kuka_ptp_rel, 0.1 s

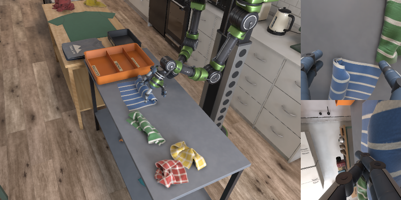R joints -37 -5 87 -131 -46 -54, 588 -15 99, 95 1 -31, -31 -1 -95, 0, tips 0 24 142, 12 17 155, -12 17 156. L joints -5 13 106 -8 -80 -169, 590 196 112, 0 0 -100, 99 14 0, 112, tips 0 65 145, 12 -63 147, -12 -64 147. Torso joints 658. Base. Camera 1146 1202 1083, -35 -67 -65, -91 42 5

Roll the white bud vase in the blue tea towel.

R: PTP_REL {A1 -0.03, A2 0.05, A3 -0.38, A4 -0.20, A5 -0.24, A6 0.30}
R: SET_index({index_x 0.0, index_y 0.7, index_z 1.1})
L: GRIP(111.8)
